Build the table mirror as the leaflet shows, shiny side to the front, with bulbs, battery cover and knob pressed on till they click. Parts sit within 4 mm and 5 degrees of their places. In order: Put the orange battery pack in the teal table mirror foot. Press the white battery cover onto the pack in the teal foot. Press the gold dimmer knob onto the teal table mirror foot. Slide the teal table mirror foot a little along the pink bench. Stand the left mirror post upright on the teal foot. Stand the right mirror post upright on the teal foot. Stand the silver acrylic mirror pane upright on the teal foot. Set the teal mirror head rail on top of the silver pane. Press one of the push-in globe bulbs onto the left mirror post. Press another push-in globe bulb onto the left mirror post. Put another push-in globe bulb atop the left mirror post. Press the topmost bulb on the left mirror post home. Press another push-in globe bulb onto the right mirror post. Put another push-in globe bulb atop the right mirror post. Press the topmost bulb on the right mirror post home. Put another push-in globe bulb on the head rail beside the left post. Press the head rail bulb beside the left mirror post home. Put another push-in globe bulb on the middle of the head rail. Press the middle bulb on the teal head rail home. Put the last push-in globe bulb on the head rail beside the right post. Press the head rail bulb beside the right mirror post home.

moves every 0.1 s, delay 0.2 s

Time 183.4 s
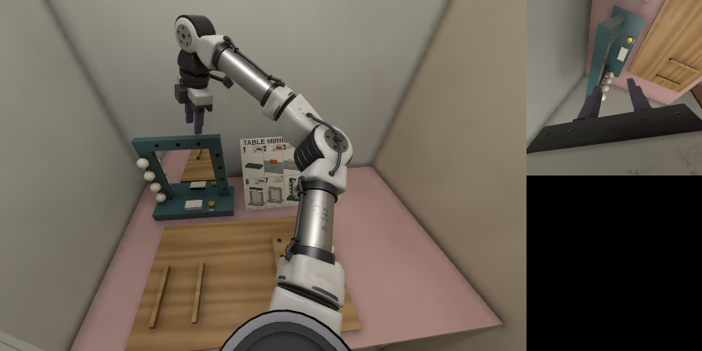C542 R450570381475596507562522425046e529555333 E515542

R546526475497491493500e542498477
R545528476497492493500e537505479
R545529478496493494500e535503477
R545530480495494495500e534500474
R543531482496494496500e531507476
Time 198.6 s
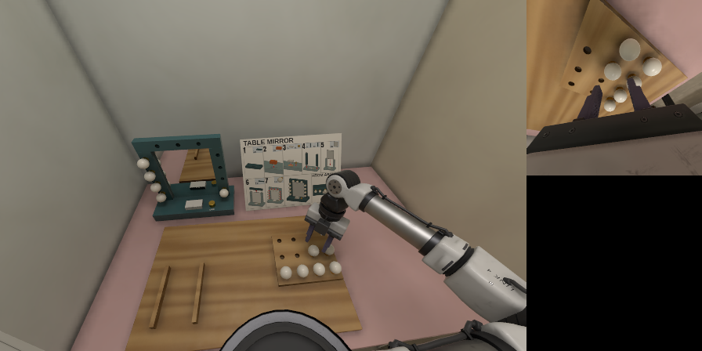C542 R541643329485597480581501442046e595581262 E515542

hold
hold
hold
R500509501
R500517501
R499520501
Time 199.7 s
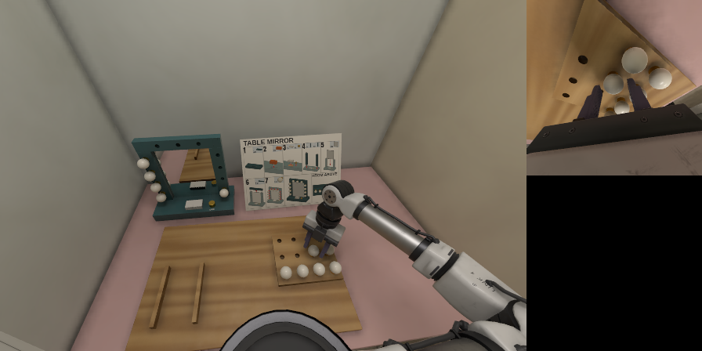C542 R541653329485597479581500442046e594587263 E515542

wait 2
R500500500500500500460
R500500500500500500460
R500500500500500500460
hold
R500500500500500500460
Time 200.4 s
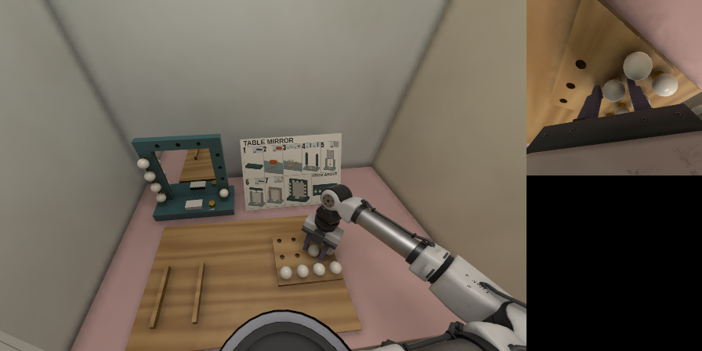C542 R541656329485597479581500442046e594588263 E515542

R500500500500500500490
R500500500500500500490
R500500500500500500490
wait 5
R500488500e501490501
R499476502
R494469514505499499500
R488468527510497499500
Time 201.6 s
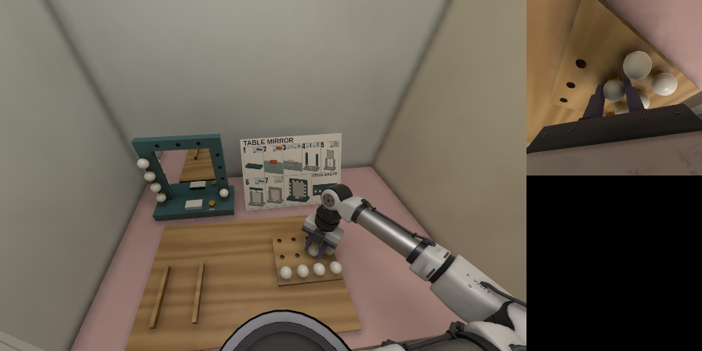C542 R541654329485597479581500442034e594586263 E515542

R481469536514495499500
R476470539517495498500e496487521
R472471540518496498500
R469473539518496500500
R465475537518495500500
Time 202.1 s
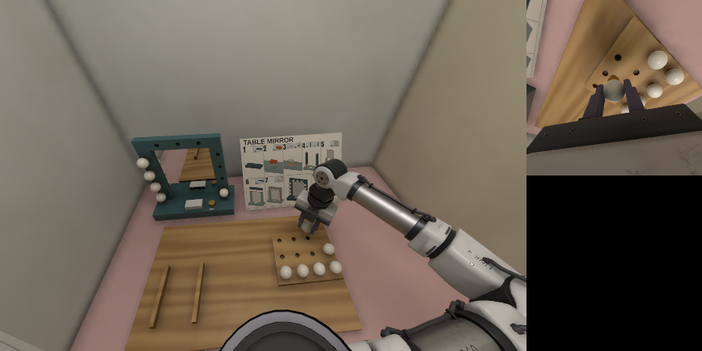C542 R533637344488599498585509447034e593579271 E515542

R462477535519496501500e492496523
R459480533519497501500
R456484530519497502500
R453491526519498503500
R452497522519499503500
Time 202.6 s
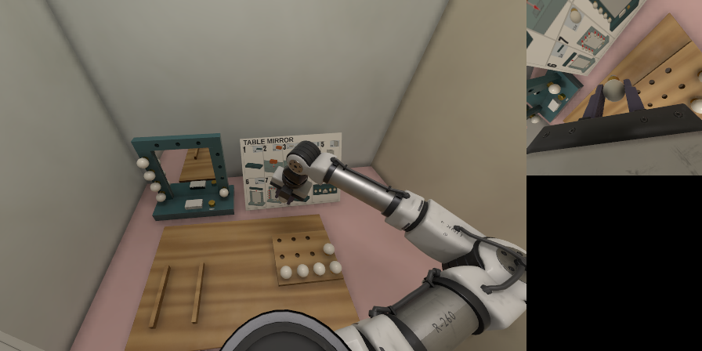C542 R514624363487595530588525459034e588576285 E515542

R452505516517500503500
R455512511516501504500
R460517507515501503500
R464518503514500502500
R467516501514500501500
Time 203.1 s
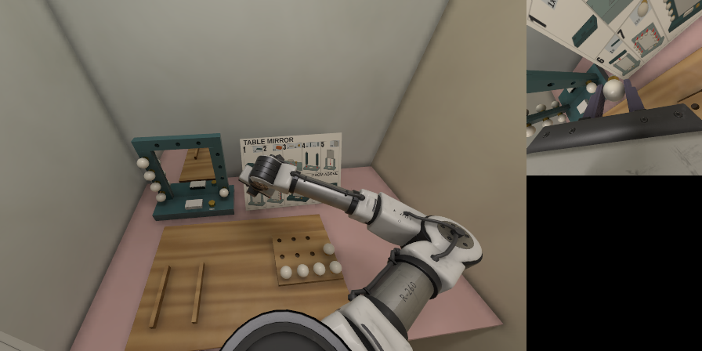C542 R488623374482579558587541472034e580584299 E515542

R470513501515499501500
R473508502516498500500
R475504503517498500500
R477500504517498500500
R480497506518498499500
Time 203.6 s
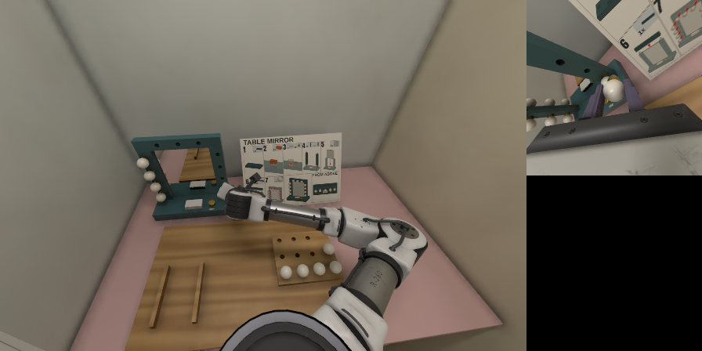C542 R471631375479560577586549486034e571597307 E515542

R483496507518499499500
R486497508517500500500
R491500508514500500500
R496502508510501500500
R499502506506501500500
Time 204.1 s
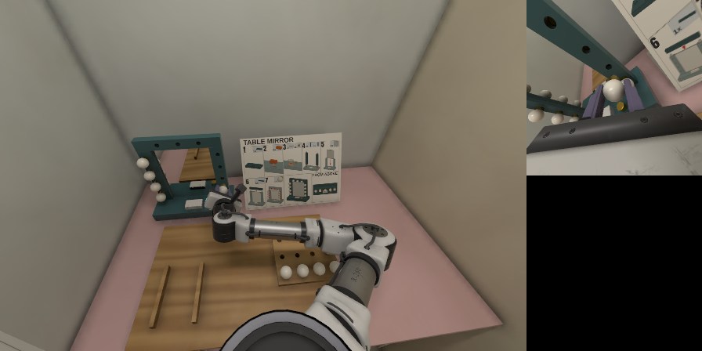C542 R460630378477532592586551504034e563607311 E515542

R500502504
hold
hold
hold
hold
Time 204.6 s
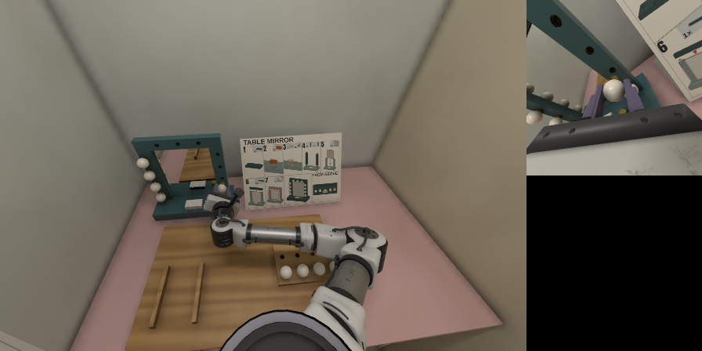C542 R459630381477523595586550509034e561611311 E515542

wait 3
R498500509500499500500
R497501517500498500500
R497501519e497492507
R498501515
R499500510
R500500505
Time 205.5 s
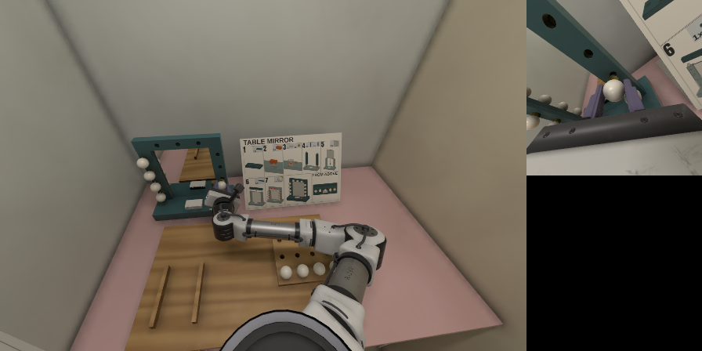C542 R458631386476523594586550510034e560609313 E515542

R500499502
hold
hold
R499500504
R499500508
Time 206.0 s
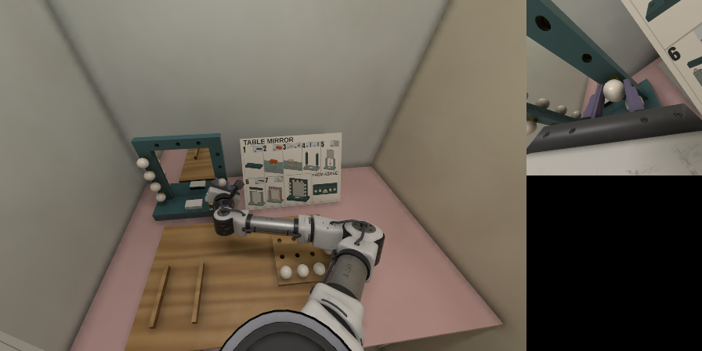C542 R458631389476523594586550510034e560608314 E515542

R499500509
R499500509
R499500510
R499500509
hold
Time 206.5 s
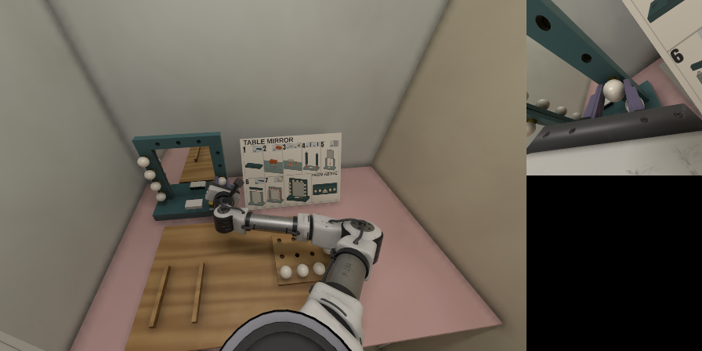C542 R457631392476523594586550510034e559608315 E515542

hold
hold
R499501499
R500501494
R500501493
R500500494499500500500
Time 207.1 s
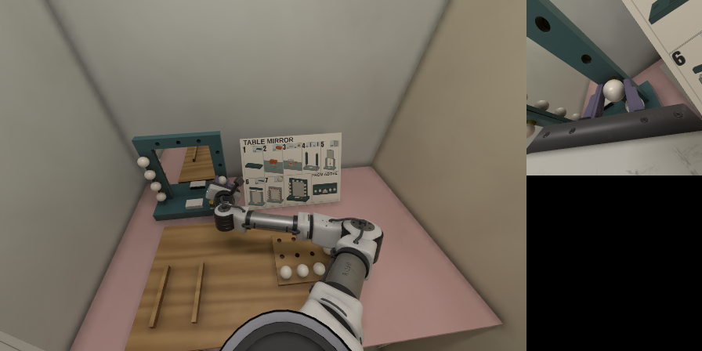C542 R457631392475523594586550510034e559607315 E515542

hold
hold
R499499498
R499499500499501500516
hold
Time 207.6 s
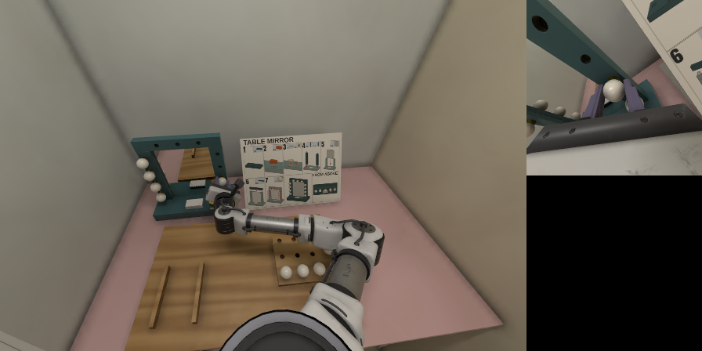C542 R457631391475522594586550511034e560608314 E515542

hold
R500500499500500500500
hold
hold
hold
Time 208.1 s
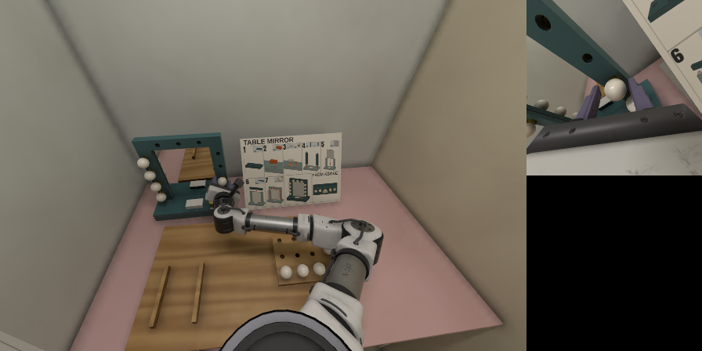C542 R457631391476523594586550510050e559608314 E515542

R501500487
R503500474499500500496
R506502468497501500500
R509504469493502500500
R513508477488503499500
R518511487484504499500
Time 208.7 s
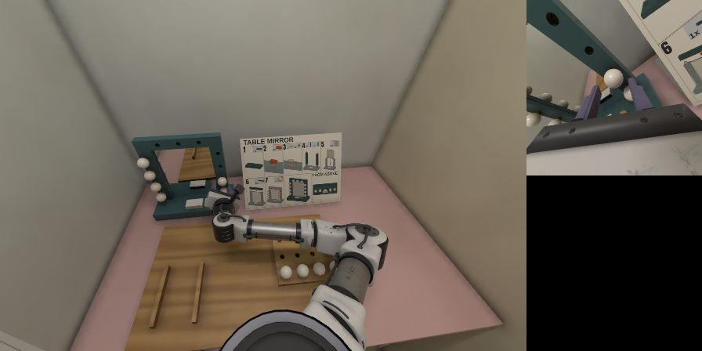C542 R459631382476525594586550509046e562609312 E515542

R521512493482504498500
R524511493482503497500
R527509493482503497500
R529508492482504497500
R531506491482503496500
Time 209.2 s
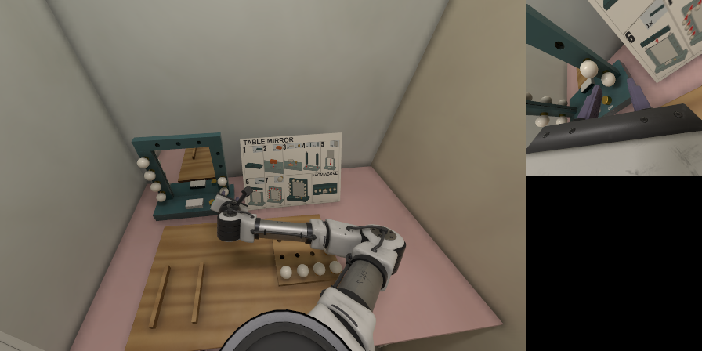C542 R469636374483551585588547490046e568604308 E515542

R534505491482503496500
R537503490482503496500
R539501488482503497500
R542498486482504497500
R544496484482504498500
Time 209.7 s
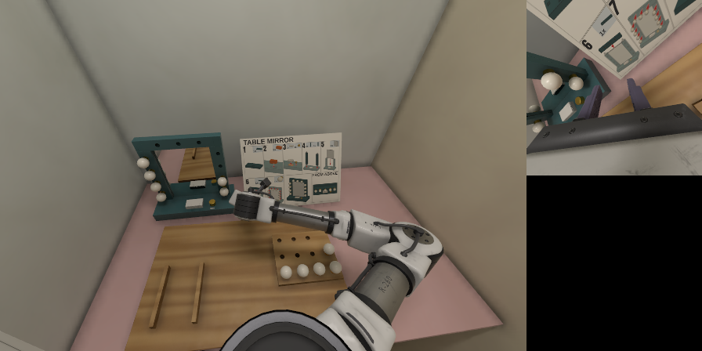C542 R486640369492576564589534471046e577593302 E515542

R545495482481503498500
R547494481481503499500
R548494478482503500500e514483471
R548494476482503501500e514485470
R548495474482503502500e511489471
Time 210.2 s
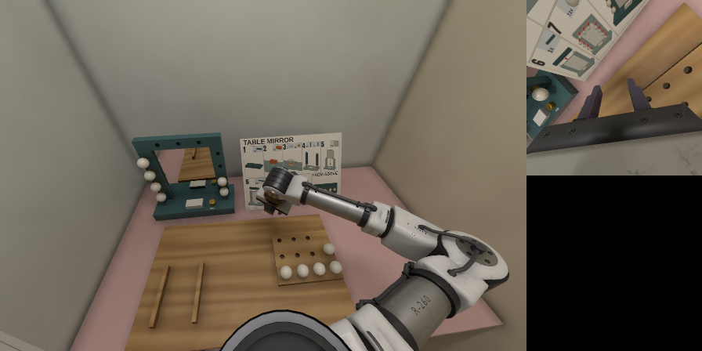C542 R508638362499592538589519458046e586582289 E515542

R546498471481503503500e510495471
R545500469482503503500e509495471
R542505467483503504500e508499471
R539508467484503506500e506502472
R535510469485504506500
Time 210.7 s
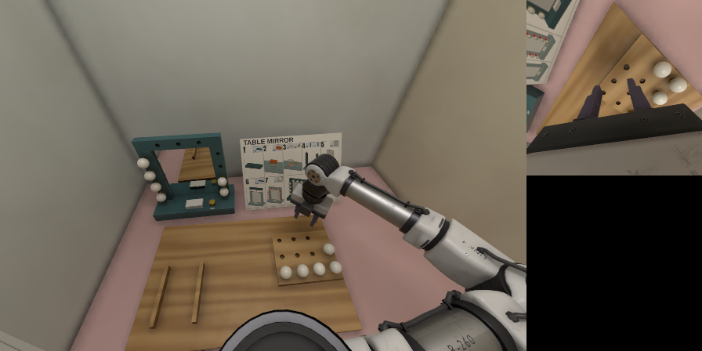C542 R536636346496600503585505448046e593578272 E515542

R527511475488504505500
R518511482492503503500
R510508491
R504504497
R501502499499500500500
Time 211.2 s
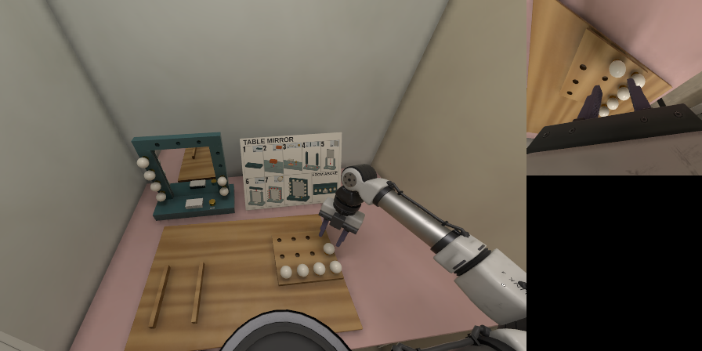C542 R553640332486597480581500442046e595580260 E515542

hold
R500500500500500500500
hold
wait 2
R500510501
R500519501501500500500
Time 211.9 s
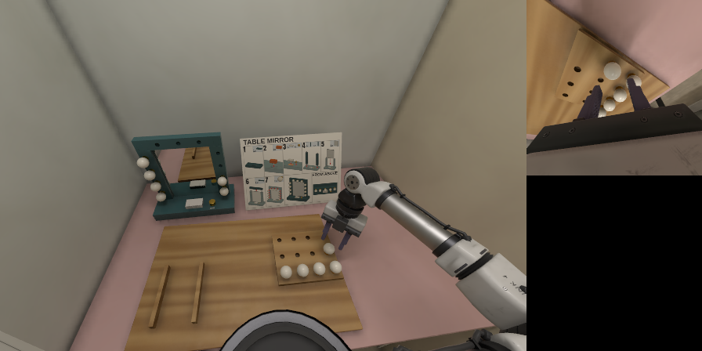C542 R554641331486597479581499442046e595580259 E515542

R500522501e500509498
R501520500
R500518500
R500517500
R500511500
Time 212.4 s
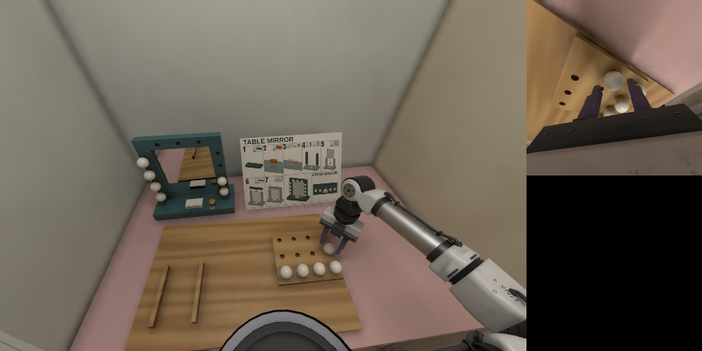C542 R554650331486597479581500442046e595584259 E515542

R500505500
hold
R500501500
R500500500500500500460
R500500500500500500460
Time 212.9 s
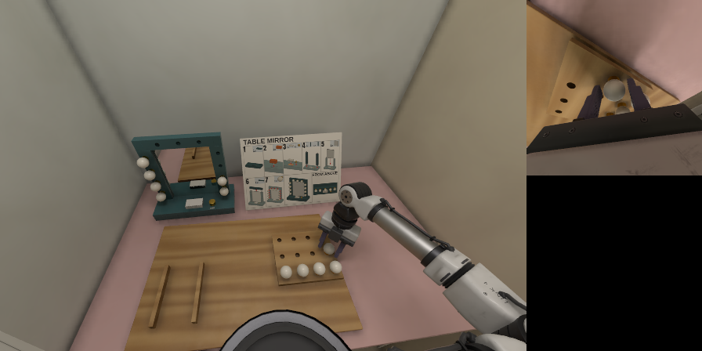C542 R554655331486597479581500442046e594587259 E515542

R500500500500500500460
R500500500500500500461
hold
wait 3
R500488500
R499476503501500500500
